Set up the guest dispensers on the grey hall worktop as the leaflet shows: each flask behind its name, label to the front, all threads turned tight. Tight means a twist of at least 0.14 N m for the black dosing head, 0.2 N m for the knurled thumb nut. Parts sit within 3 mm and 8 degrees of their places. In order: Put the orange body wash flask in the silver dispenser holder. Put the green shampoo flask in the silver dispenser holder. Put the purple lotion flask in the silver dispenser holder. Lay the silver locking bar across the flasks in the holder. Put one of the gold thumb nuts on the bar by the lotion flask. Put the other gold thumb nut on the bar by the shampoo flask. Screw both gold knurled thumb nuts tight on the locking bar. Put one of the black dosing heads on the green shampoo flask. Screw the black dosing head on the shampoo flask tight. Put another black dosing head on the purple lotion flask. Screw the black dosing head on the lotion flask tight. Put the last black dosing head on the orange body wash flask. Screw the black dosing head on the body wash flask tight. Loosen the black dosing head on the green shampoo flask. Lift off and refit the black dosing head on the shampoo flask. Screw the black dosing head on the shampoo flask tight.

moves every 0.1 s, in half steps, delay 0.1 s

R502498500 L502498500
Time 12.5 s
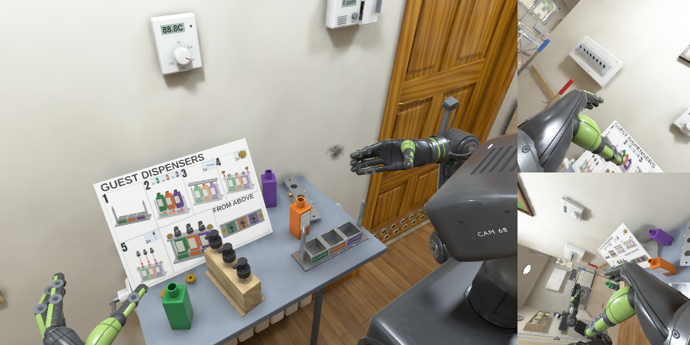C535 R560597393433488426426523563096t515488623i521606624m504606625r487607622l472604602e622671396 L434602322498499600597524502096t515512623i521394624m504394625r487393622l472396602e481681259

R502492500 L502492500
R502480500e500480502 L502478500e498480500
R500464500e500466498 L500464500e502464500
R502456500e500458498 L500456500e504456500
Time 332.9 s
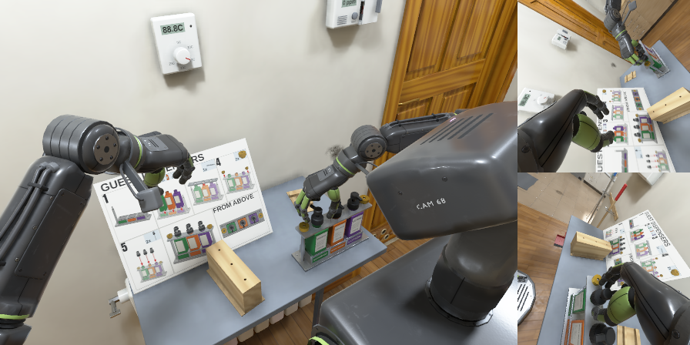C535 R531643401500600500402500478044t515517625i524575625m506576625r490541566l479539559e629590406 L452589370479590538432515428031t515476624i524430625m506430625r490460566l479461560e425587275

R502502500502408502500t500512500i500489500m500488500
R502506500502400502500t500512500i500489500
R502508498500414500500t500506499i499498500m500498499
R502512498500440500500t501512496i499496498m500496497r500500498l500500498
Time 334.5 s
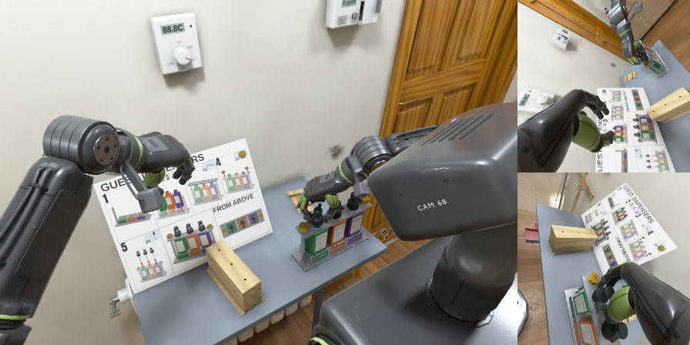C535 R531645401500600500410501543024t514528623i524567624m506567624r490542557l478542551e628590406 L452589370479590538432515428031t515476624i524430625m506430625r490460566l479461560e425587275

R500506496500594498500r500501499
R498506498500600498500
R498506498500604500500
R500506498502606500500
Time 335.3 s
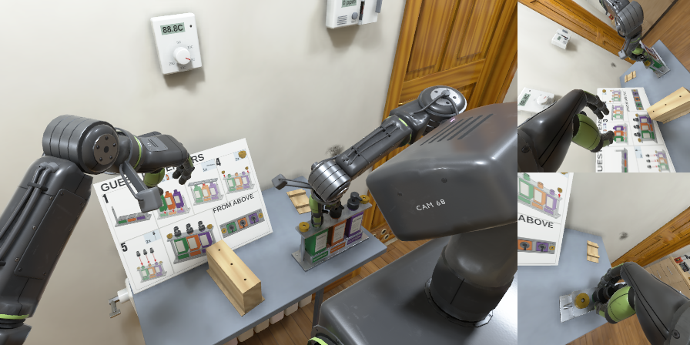C535 R530645401500600500532500595024t514528623i524567624m506568624r490542556l478542551e588574407 L452589369479590538432515428031t515476624i524430625m506430625r490460566l479461560e425587275

R502500500500514502500t500497500i500503500m500502500
R504494500500476502500t501495500i500504500m500504500
R506490501500440502500t501491501i500508501m500507501r500498503l500500502e550490501
R504488498500410502500t501493501i500505501r500498506l500499503e582504508
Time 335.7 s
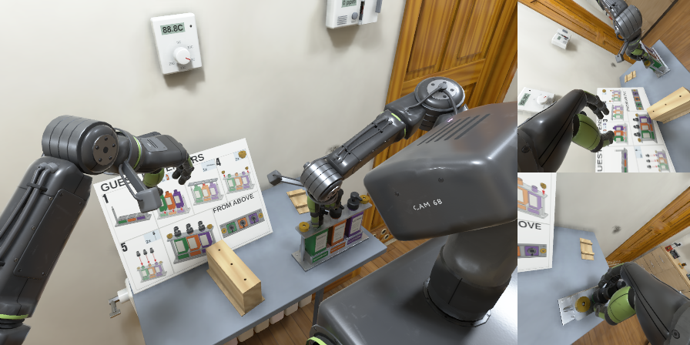C535 R530644401500600499518501598035t514522624i524573625m506573624r490542557l478542552e592571406 L452590370479590538432515428031t515476624i524430625m506430625r490460566l479461560e425587275

R504490496502398502500m500503501r500500505l501497504e603524512
R504496496502396502500r500500503l501498505e612534506
R504498498500398502500r500500502l500500503
R504496498500400502500i500501500r500500502l500500503
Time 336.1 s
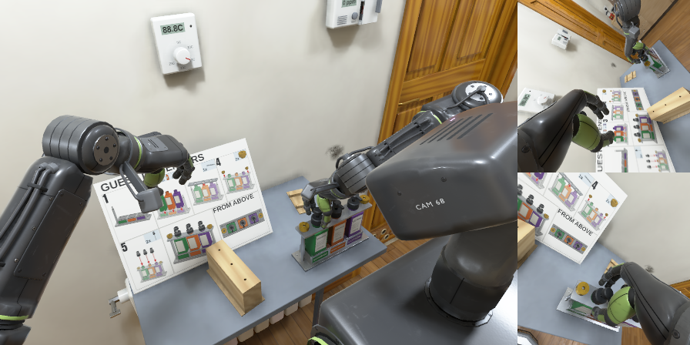C535 R531643401501600500445501583043t515518624i524575625m506576625r490541562l479539557e615577407 L452589369479590538432515428031t515476624i524430625m506430625r490460566l479461560e425587275

R502496498500406504500r500500502e588536486
R502496500500414504500r500500502
R502496500500420504500r500500502l500500501
R502498500500426504500
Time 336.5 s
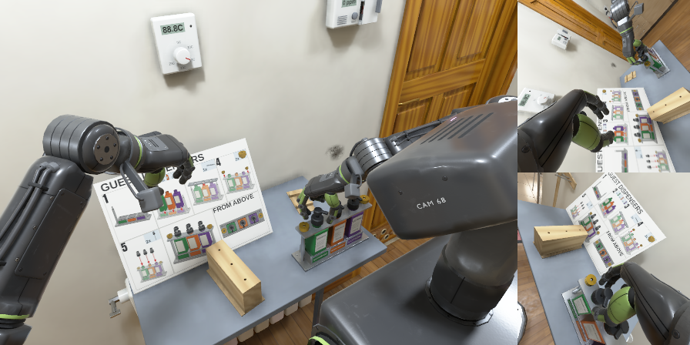C535 R531643401501600500405501531043t515518624i524576625m506576625r490541565l479539559e629584405 L452589370479590538432515428031t515476624i524430625m506430625r490460566l479461560e425587275

R502498500500428502500r500499501
R502498500500426502500e495544512
R502498500500420502500e482570520
R504500502502414502500t500505500i500495500m501495500e464574525
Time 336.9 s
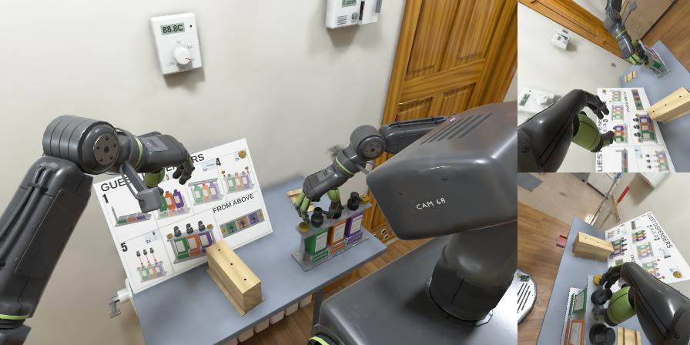C535 R531643401500600500403500475043t515518624i524576625m506576625r490540566l478539559e629594407 L452589370479590538432515428031t515476624i524430625m506430625r490460566l479461560e425587275

R502502500502406502500t500504500i500496500m501496500
R502506500500402500500t501510498i499495499m500496498r500501499l501500499
R500510498500420500500t500504500i500495500m500495500r499500500l501500500
R500510498502446502500t500503500
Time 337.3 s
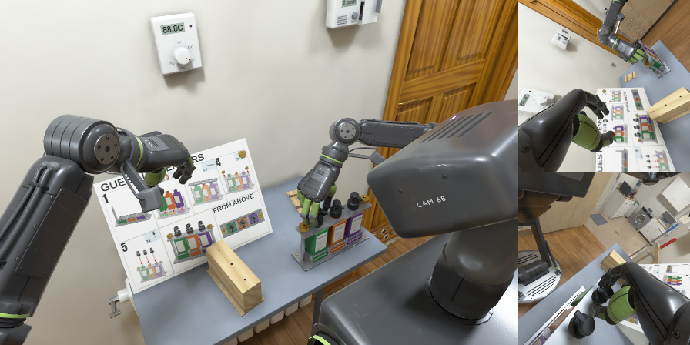C535 R531645401500600499440499420029t515525624i524570625m506569624r490540565l479539559e616602412 L452590370479590538432515428031t515476624i524430625m506430625r490460566l479461560e425587275

R502506498502472500500t500496501i500496500r500500501l500500501
Rt500501500i500499500m499500500
Rt500511498i499495499m500497499r500500498l500500499
R504502500t501521494i499491497m500492497r500500497l500500497
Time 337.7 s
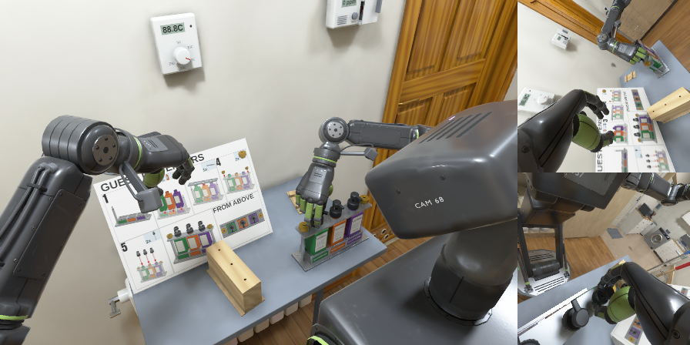C535 R531645401500600500450500413027t515525624i524567625m506567625r490540566l479539560e613603412 L452589369479590538432515428031t515476624i524430625m506430625r490460566l479461560e425587275

R502502500500502500500t502524492i498489496m500489496r500500497l501500497
R502500498500516500500r500500497l501501497e512494497
R502500498500536500500t502523493i498488497m499487496r500500497
R502500498500564498500r500500497l500500498
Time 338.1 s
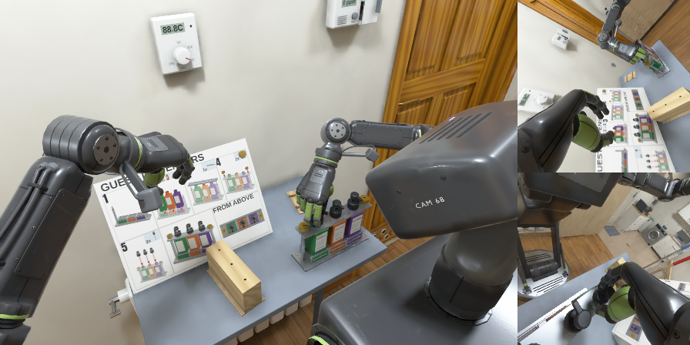C535 R532645401500600499440499420024t515527624i523566625m507567624r490540562l479540556e617602412 L452589370479590538432515428031t515476624i524430625m506430625r490460566l479461560e425587275

R502502498500590498500r500500497l500500498e564482480
R502502500500596500500
R502502500500590500500t505524492i499490497m499489496r500501497l500501498e548466478
R502502498500584500500
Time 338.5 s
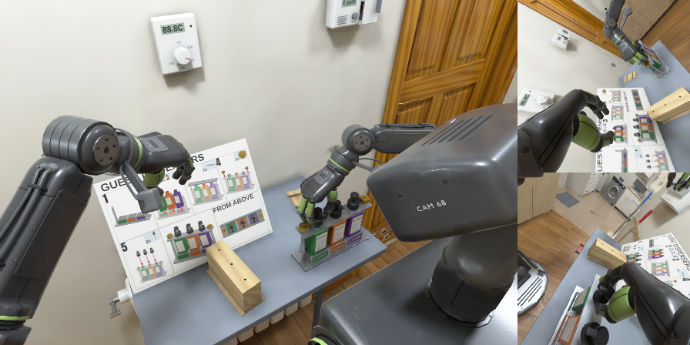C535 R531645401500600500403500474024t514527624i524565625m506567625r490540559l479540553e629597407 L452589369479590538432515428031t515476624i524430625m506430625r490460566l479461560e425587275

R502502498500580500500
R502502498500578500500m500488495r500501499l500501498
R502502496500580498500e484468502
R502502496500582498500
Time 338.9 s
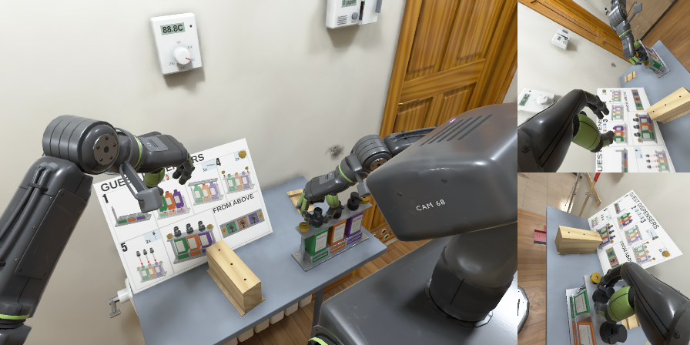C535 R531645401500600500406500533024t515528624i524565625m506567624r490541557l478542551e629591406 L452589370479590538432515428031t515476624i524430625m506430625r490460566l479461560e425587275

R500504496500586498500r499501499
R500504496500596498500
R502502498500602498500e398474521
R502504498500604498500
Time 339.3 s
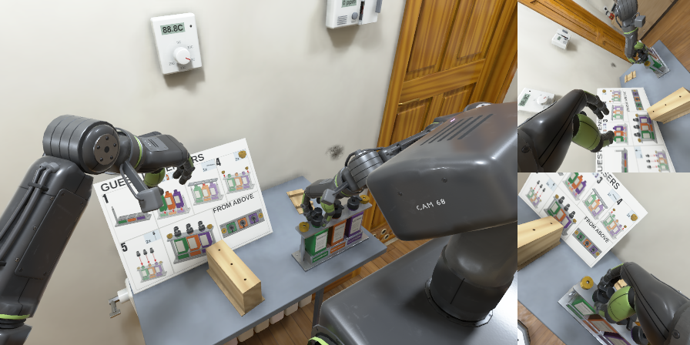C535 R531645401500600500449500586024t515527624i524565625m506567624r490542556l478542551e614586410 L452589370479590538432515428031t515476624i524430625m506430625r490460566l479461560e425587275

R500504498500606498500e383480509
R500502498500606498500e386462493
R502502498500598498500t502515496i499493498m500492498e402438477
R502502498500574498500t501504500i500498500m500498500e430448475
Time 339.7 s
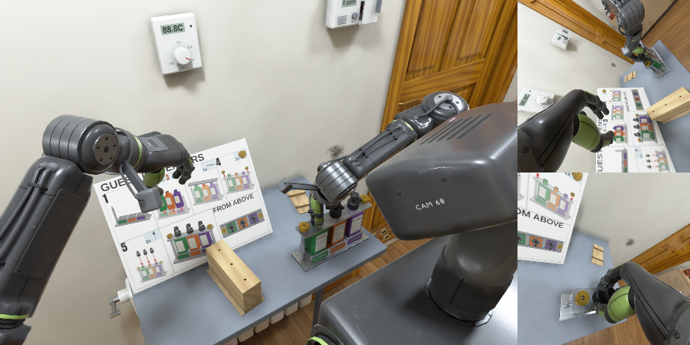C535 R530645401500600500524500597024t515527624i524565625m506567624r490542556l478542551e591577409 L452589370479590538432515428031t515476624i524430625m506430625r490460566l479461560e425587275

R502500498500542500500t500499500i500502500m500501500
R502496498500502500500t501497500i500504500m500503500
R504492498500464500500t501493500i500507500m500506500r500500501l500500501
R504488498500428502500t501491500i500509500m500509500r500500503l500498504e560494502
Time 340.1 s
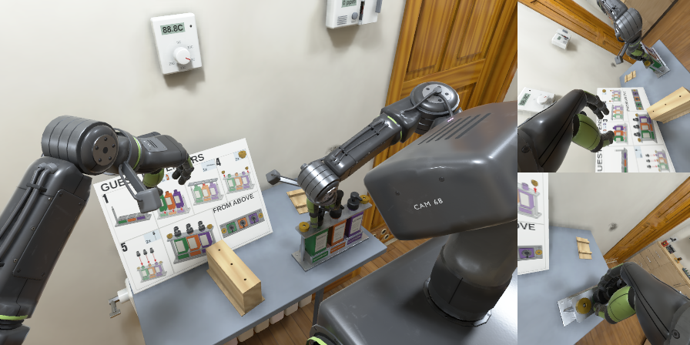C535 R530645401500600500528500596032t515523624i524570625m506571625r490542556l478542551e589574407 L452590370479590538432515428031t515476624i524430625m506430625r490460566l479461560e425587275

R504488496500406502500t500494500i500506500m500505500r500499504l500499503e590500504
R504492496500398500500r500498507l501498505e604512504
R504496496500396502500r500499505l501500503e613528498
R504498498500396502500r500501503l500500503
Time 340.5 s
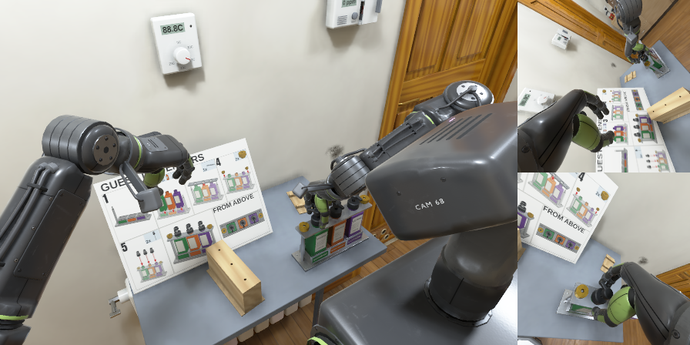C535 R531643401501600500456500590044t515517624i524576625m506576625r490540563l478540556e611577408 L452589369479590538432515428031t515476624i524430625m506430625r490460566l479461560e425587275

R504498498500398502500r500500502l500500502
R502496500500408504500t500501500e580534485
R502496500500416504500
R502496500500422502500r500500501l501500501
